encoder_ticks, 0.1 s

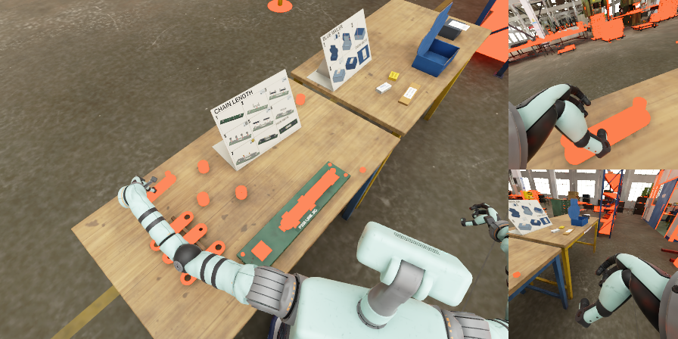R joints 20 55 26 131 93 -110 110, 467 -351 1052, 37 53 -76, 82 -58 0, 32, tips 13 8 92, 13 70 92, 5 36 62. L joints 20 61 53 52 68 -79 40, 407 795 920, 46 -22 -86, -43 -90 0, 32, tips 13 -8 92, 13 -70 92, 5 -37 63. Torso joints 210. Base. Camera -124 235 1916, 57 13 -81, 22 -97 0
2273,2678,2349,3533,3101,794,3303,32,13,8,92,13,70,92,5,36,62,2271,2743,2646,2636,2823,1151,2498,32,13,-8,92,13,-70,92,5,-37,63,210,0,0,2048

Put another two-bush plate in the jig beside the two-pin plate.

2273,2678,2349,3533,3101,794,3303,33,13,7,92,13,70,92,5,37,61,2266,2711,2643,2609,2808,1216,2444,33,12,-8,92,12,-71,92,5,-37,63,210,0,0,2048
